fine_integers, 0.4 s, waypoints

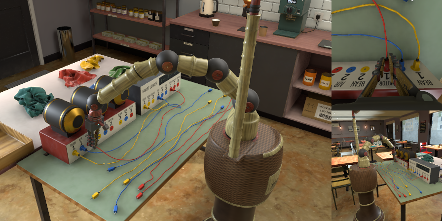R 670 452 70, 18 1 -98, -8 100 0, 13. Base. Camera -507 1333 1135, 53 -68 -51, -78 -62 1
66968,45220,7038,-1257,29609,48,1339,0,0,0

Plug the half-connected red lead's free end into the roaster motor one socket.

68333,45397,7322,-1227,29290,130,0,4,2,-1
